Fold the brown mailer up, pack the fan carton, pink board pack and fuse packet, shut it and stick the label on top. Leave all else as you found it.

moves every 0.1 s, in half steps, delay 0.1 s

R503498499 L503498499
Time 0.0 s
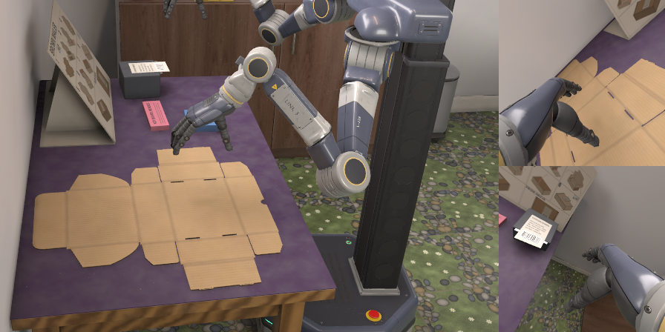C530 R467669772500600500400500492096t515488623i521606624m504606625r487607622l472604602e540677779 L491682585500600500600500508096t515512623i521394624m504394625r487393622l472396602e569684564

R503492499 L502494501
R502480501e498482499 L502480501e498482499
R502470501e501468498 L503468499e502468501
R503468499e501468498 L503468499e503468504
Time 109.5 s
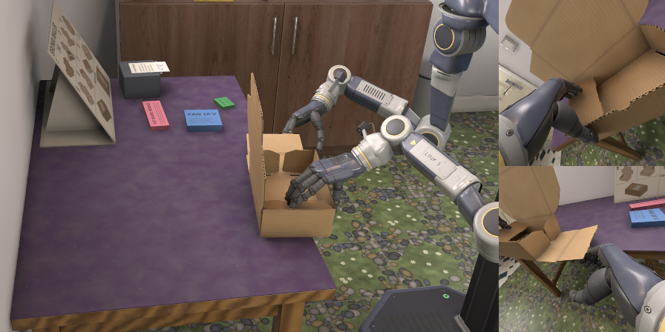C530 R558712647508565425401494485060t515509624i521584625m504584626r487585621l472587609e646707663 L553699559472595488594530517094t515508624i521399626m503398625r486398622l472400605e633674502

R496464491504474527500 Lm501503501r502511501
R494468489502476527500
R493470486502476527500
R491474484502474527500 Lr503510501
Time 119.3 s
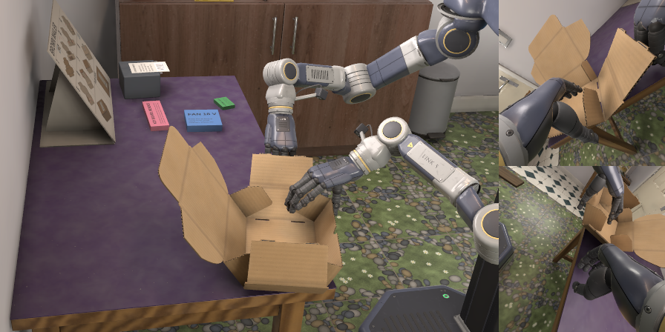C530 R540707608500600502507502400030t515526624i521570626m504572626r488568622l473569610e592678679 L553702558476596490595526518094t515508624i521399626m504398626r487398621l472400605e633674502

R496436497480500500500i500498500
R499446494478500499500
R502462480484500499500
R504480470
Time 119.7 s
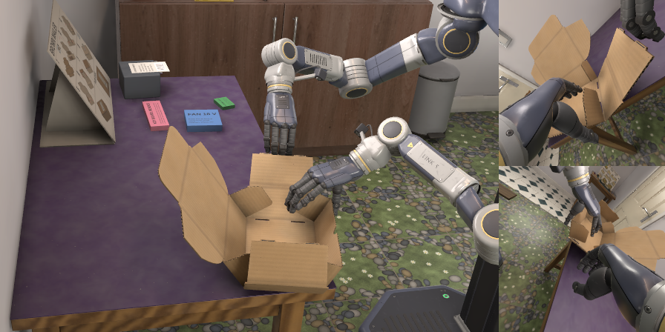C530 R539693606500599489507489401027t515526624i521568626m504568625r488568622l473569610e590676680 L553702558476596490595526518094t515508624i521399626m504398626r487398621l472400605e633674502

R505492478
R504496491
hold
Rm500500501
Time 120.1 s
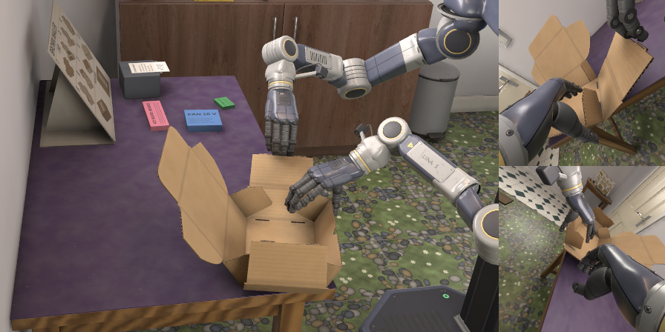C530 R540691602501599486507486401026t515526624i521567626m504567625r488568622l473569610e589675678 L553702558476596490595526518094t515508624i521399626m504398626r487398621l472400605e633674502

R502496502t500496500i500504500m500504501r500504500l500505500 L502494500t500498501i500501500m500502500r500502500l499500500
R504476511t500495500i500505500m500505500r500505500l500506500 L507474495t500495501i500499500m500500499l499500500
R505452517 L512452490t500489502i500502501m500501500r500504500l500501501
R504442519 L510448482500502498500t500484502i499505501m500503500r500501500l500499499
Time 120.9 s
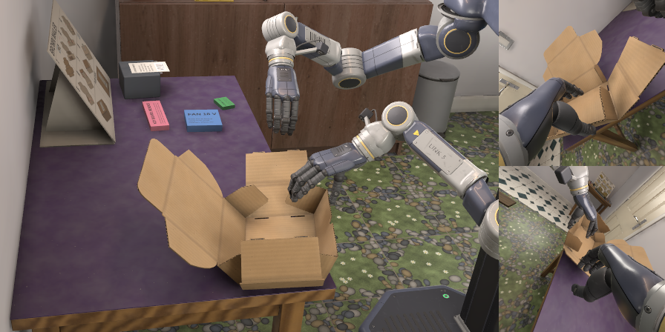C530 R538677607500599488510488401036t515521624i521572626m504572625r488573622l473575610e585669679 L552690551480598494597520514081t515499626i521404627m504401625r487400621l472400604e633668498

R451494502512480509500 L453486431514516482500l500501501
R445500499512478509500 L453488433513516484500l500499499
R447502497512480511500 L454492437513516484500
R469502500509488508500 L462508447511514488500
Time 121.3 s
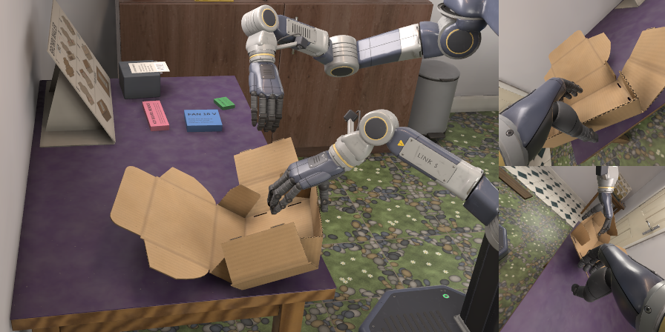C530 R527676607495600496525497403036t515521624i521572626m504572625r488573622l473575610e578657673 L542687536494600505600506503091t515506625i521400626m504400625r487400621l473402606e635661493

R491498502 L473526464508510491500l499497499
R502498502 L486548481e499512506
L496566491
L501578496500500500500
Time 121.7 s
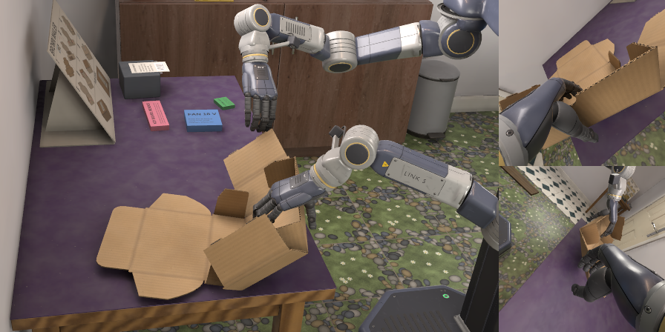C530 R524676607493600499528501404036t515521624i521572626m504572625r488573622l473575610e576653670 L536695530500599510600500497091t515507625i521400626m504400625r487400621l473401605e633661494

L502580500
L502562500
L502538500
L502528500m500501500e501506504
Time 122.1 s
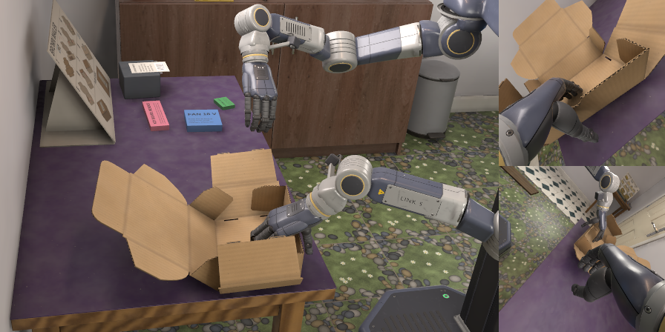C530 R524676607493600499528501404036t515521624i521572626m504572625r488573622l473575610e576653670 L536709529500599511600500497092t515507624i521400626m504399625r487400621l472401605e636669496

L504528503t499499500
R502500500500498500500 L504518509
L504516519501498496500
L503516535501496496500
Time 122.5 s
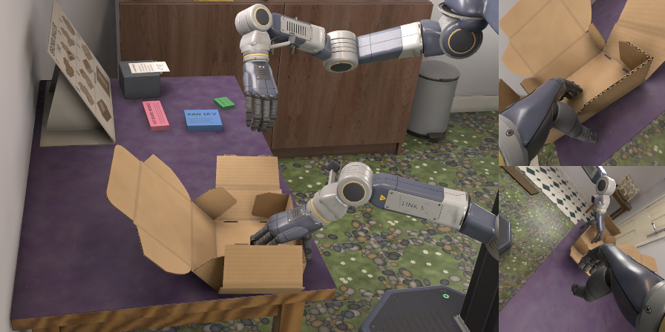C530 R524676607493600498529501404036t515521624i521572626m504572625r488573622l473575610e576653670 L537712530498599510600502498091t515506624i521400626m503399624r487400621l472401605e637670497

L506514550501494494500m501502502
L511514566502492492500m502503502
R502498502 L511514576502492492500
L511514584502492492500t501500500m504507503e466506526
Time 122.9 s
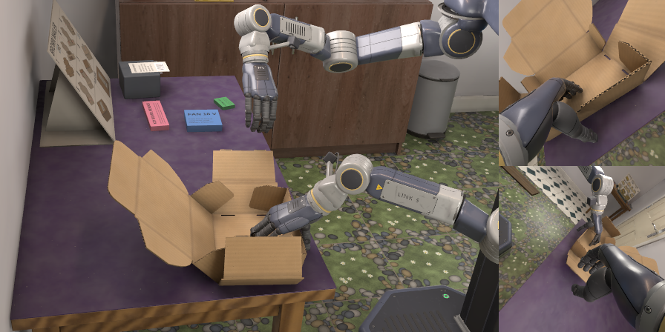C530 R524676607493600499529501404036t515521624i521572626m504572625r488573622l473575610e576653669 L537712539496599510600503504093t514506624i521400626m502395624r487400621l472401605e635672499

L513514586502492492500m504508503e464504527
L514514589502492492500m504510503e462506533
L512514588502492492500t500496501i500501500m503505501r500504500l500502501e459506538
L513514586504492493500t500491502i499503501m502505501e459504540
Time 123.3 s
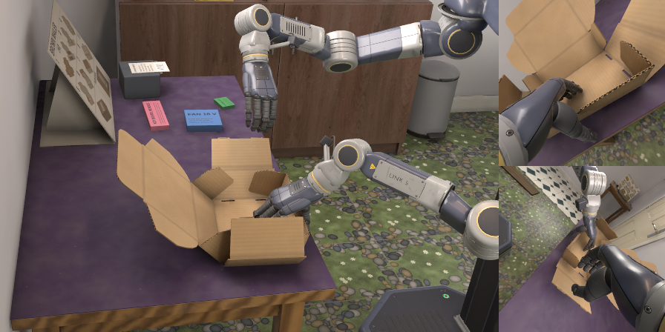C530 R524676607493600499529501404036t515521624i521572626m504572625r488573622l473575610e576653670 L538712556495599509599504512094t515506624i521400626m503394625r487400621l472401605e629674505

L512514580504492493500t500490502i499504501
L512512570504494493500
R500502500 L510512557504494493500t501495500
R494522499 L509514543502496492500t501495500i500502500m501508501
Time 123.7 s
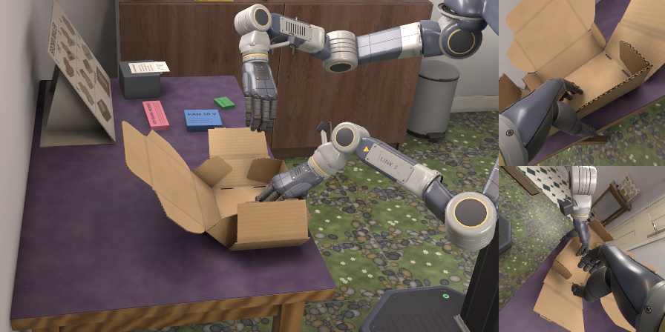C530 R524676607493600499529501404036t515521624i521572626m504572625r488573622l473575610e576653670 L539712570495599509598503519084t514497626i520404627m503392624r487403621l472403606e622675512

R488544498e503508496 L508514530t501495500i500502500r500496500l500497499
R486552499 L506520520t501495500i500503500m502509502
R486548499 L506524511t501495501i500503501m502509503r500501500l500501500
R492530498 L509526508504500493500t501494501i501503501m502509503
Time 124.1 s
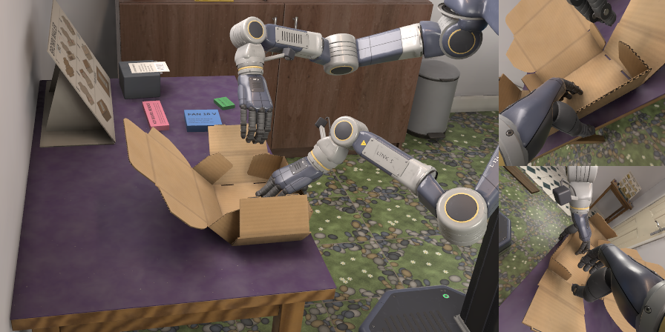C530 R521685607493600499529501404036t515521624i521572626m504572625r488573622l473575610e576655669 L539712575494599509598504521079t514493626i520405626m502393623r487400622l473402606e619675516

hold
R498502500 Lt502493500i500504500m502510502
Lt502491500i500505500
Lt502490500m502511502
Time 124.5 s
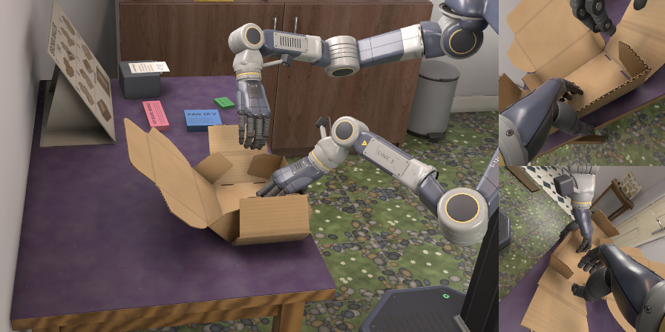C530 R521688606493600499529501404036t515521624i521572626m504572625r488573622l473575610e576656668 L539712575494599509598504521078t513492626i521406627m502392624r487403621l473407608e619675516

L512520509t502492500
L522516513t502495500i500503501m502510502
L531516517t502499500i500502500m501509502r500496500l499493497e504504499
L541516519t502505500i500501500
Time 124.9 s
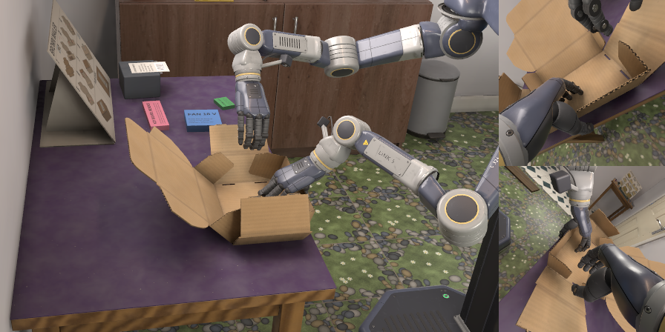C530 R520688606493600499529501404036t515521624i521572626m504572625r488573622l473575610e576656668 L541712576494599509598504521073t514487626i521405627m504392623r487403621l473406607e620676516

L551514521t501509500i501500500m500509502
L555514522t500509500i500499500m500509502
L551514521
L545514520t500498500i500503500m500511502
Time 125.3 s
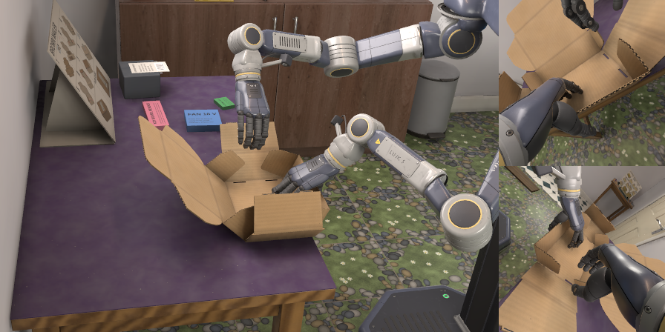C530 R520688606493600498529501404036t515521624i521572626m504572625r488573622l473575610e576656668 L550713580494599509598504521085t515497626i521403626m504389623r487399621l472400605e622678516

L538514516t501492501i500505501m500513503
L528514512t501492500i500506501
L519518508t500493500e500500500
L513522505t500494500i500506501m500514503r500506500l500504502
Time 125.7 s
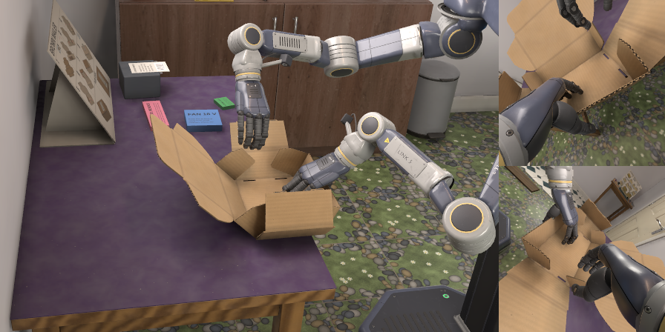C530 R520688606493600498529501404036t515521624i521572626m504572625r488573622l473575610e576656668 L555713582494599509598504521078t516490627i521404626m504390623r487399621l472400605e624680516

Li500507501r500501500l499500500
Lt500498500i500506501r500504500l500502501
Lt500502500i500504501m500513503l500502501
Lt500504499m500512502
R498502498500502500500 Lt500506499i500502500m500511502
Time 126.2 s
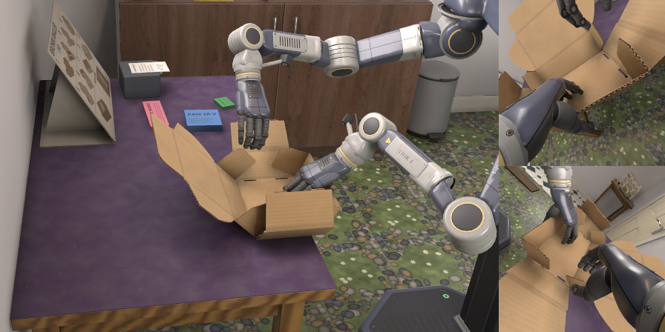C530 R520688606493600498529501404036t515521624i521572626m504572625r488573622l473575610e576656668 L555713582493599509598505521074t516486627i521405626m504390623r488402621l472403606e624680516

R488516491500504500500 Lt500507500r500498501l500496498
R477530485500506500500 Lt499517498i500496499
R478540487500506500500 Li500495499m500514502r500497501
R488536491 Li500495499m500516502
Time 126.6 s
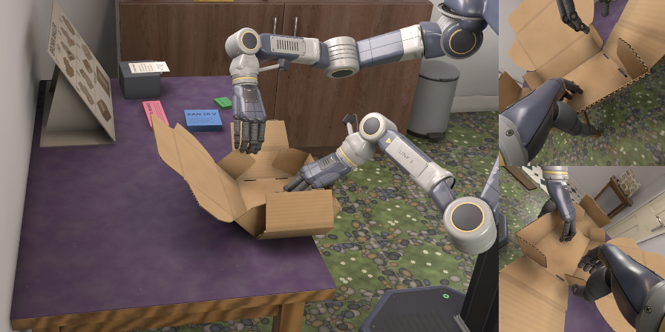C530 R518691605493600499526501404036t515521624i521572626m504572625r488573622l473575610e576656665 L555713582493599509598505521085t515497626i521403626m504390623r488401621l473402605e624680516

Lm500517503
Li500501500m500518503
Lm500519502r500497500
L500500500500500500500m500520502
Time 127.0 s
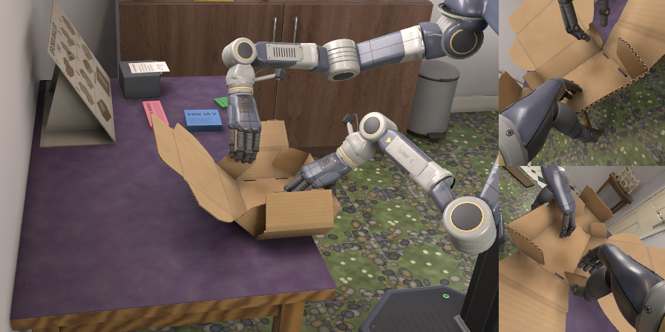C530 R516696603493600499525500403036t515521624i521572626m504572625r488573622l473575610e576656663 L555713582493599508598505521095t514506624i521399625m504392624r488401622l473401605e624680516

Lm500521502
Lm500514501r500500499
Lm500507501r500501500
Lm500504501r500501500
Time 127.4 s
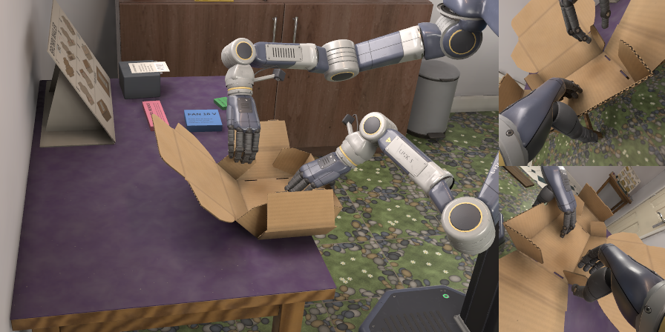C530 R516696603493600499525500403036t515521624i521572626m504572625r488573622l473575610e576657663 L555712582491599507598507521087t514506624i521400625m504408625r488398622l473401605e624680516

Lm499501501r500501500
Lm499499501
Lm499497501
Lm500495501
R502500498 L504506499m500494501
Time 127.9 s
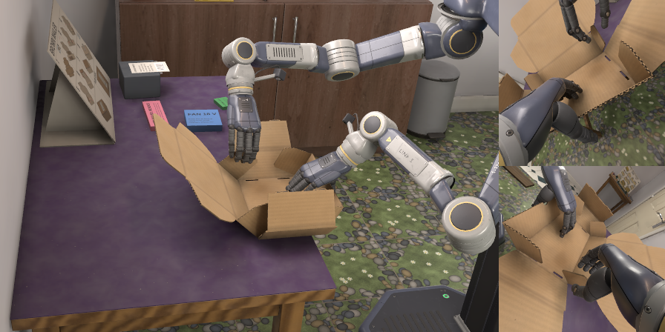C530 R516696604493600499525500403036t515521624i521572626m504572625r488573622l473575610e576657663 L555712582492599508598507521087t515507624i521400625m504409626r488400621l473401605e624679516

R500504498 L510518500504500491500m500492501
R500512498 L514530501505500485500m500491500
R500526500 L514532503505500485500m500492501
R498540500 Lm499493502
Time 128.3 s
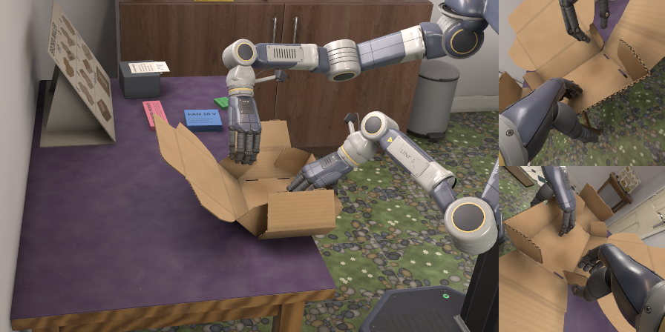C530 R516697603493600499525500403036t515521624i521572626m504572625r488573622l473575610e576657663 L557712582494599509598504521090t515507624i521400625m504402623r488400621l473401605e624680516

R496532499 L504530501
R498514500
Lm500495504
hold
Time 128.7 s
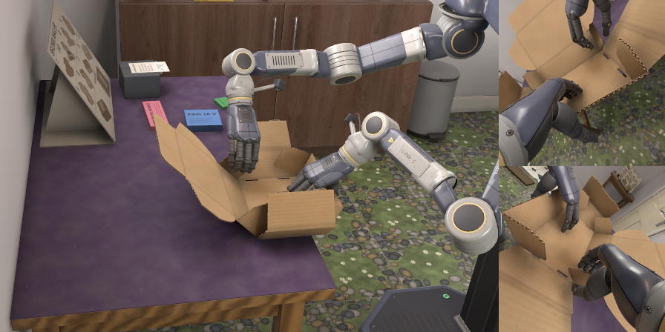C530 R516702603493600499525500403036t515521624i521572626m504572625r488573622l473575610e577659662 L557712582493599509598505521091t515507624i521400625m504401623r488400621l473401605e625680516

L504530499m500494504
hold
R496500497
R495502497 Lm500493503
hold
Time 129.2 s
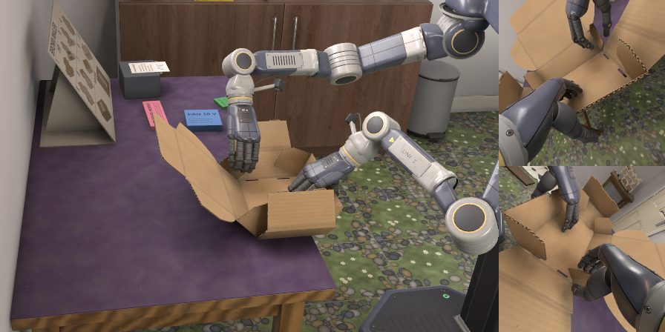C530 R516702603493600499525501403036t515521624i521572626m504572625r488573622l473575610e577659662 L557712582493599509598505521091t515507624i521400625m504401625r488400621l473401605e625680516

R498500500
Lm500492502
hold
Rt500506500i500494500m500495500r500494500l500496500 Lt500502500i500498500m500489502r500498500l499498499
